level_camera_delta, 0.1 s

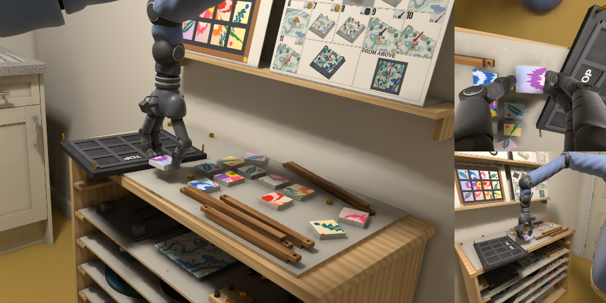R -129 425 1153, 0 100 0, -75 0 67, 53, tips 0 -38 176, 15 37 178, -15 37 178. Base. Camera 493, 2 33 94, 100 -7 0

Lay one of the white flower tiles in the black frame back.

R495499546500471501485t500513497i500491498m500490498 B500500500
